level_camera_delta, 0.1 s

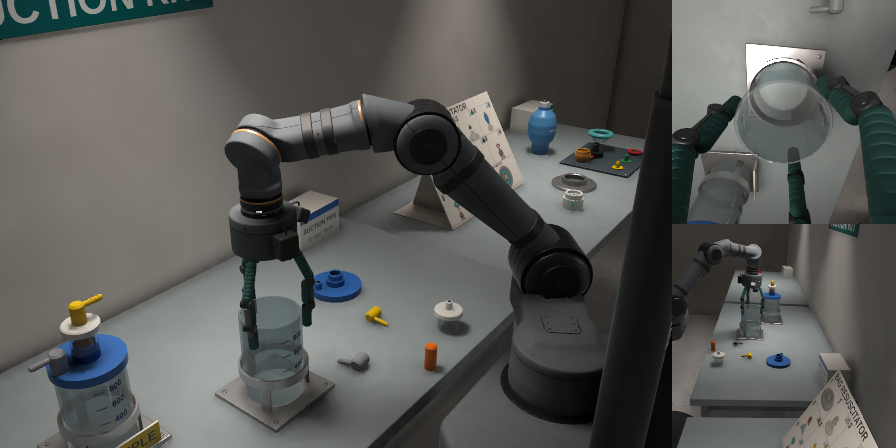R -115 603 915, 1 100 -1, 99 -1 13, 99. Camera 740, -1 42 91, 100 2 0

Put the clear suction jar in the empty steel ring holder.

R500502501499500500494
